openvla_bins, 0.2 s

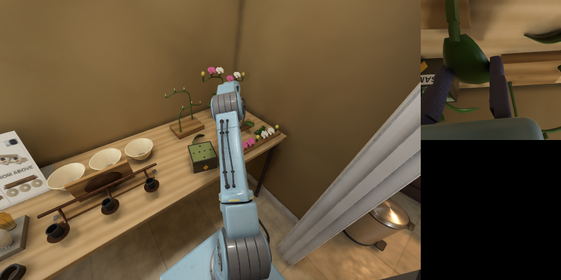R 76 -127 963, -15 66 74, -68 47 -56, 44. Camera 696, 0 -75 -66

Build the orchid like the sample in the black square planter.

111 131 100 136 95 115 122
